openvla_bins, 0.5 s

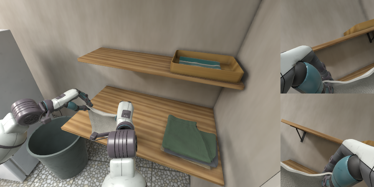R -86 106 655, -15 28 95, 20 -93 31, 0, tips 21 47 155, 29 65 155, 6 63 155. L -279 63 709, 50 41 76, -36 90 -25, 0, tips 22 -45 154, 31 -64 155, 6 -61 154. Base. Camera 1504, 2 -82 -57

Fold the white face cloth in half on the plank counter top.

128 127 128 128 128 128 0 128 128 128 128 128 128 128 128 128 128 128 127 128 128 128 0 128 128 128 128 128 128 128 128 128 128 128 128
